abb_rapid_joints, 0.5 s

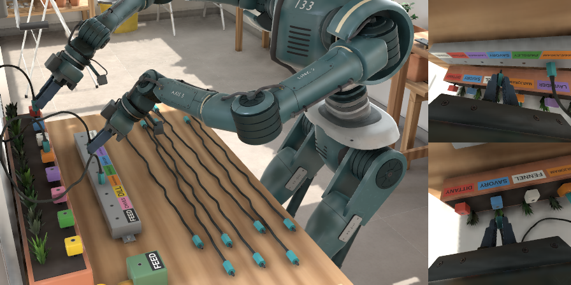R joints 95 32 -106 78 59 -48 59, 694 -171 151, 71 5 -70, -8 100 0, 14. L joints 73 14 -88 85 34 -60 61, 597 -42 76, 67 -25 -70, 36 93 1, 14. Torso joints 361. Base. Camera 767 1131 688, -33 -82 -46, -93 37 0
T_ROB_R: MoveAbsJ [95.3,31.7,-105.8,77.8,58.8,-47.7,58.8], vmax, fine, tool0;
T_ROB_R: g_MoveTo 13.6;
T_ROB_L: MoveAbsJ [72.8,14.4,-87.9,85.0,34.3,-60.0,61.3], vmax, fine, tool0;
T_ROB_L: g_MoveTo 13.6;
Set_torso [360.6];
Set_base [0.0,0.0,0.0];

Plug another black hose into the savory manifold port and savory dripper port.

T_ROB_R: MoveAbsJ [94.5,31.5,-106.3,77.7,57.7,-47.0,59.8], vmax, fine, tool0;
T_ROB_R: g_MoveTo 0.0;
T_ROB_L: MoveAbsJ [71.6,14.3,-88.0,84.6,33.7,-59.3,61.6], vmax, fine, tool0;
T_ROB_L: g_MoveTo 0.0;
Set_torso [359.6];
Set_base [0.1,0.0,0.0];
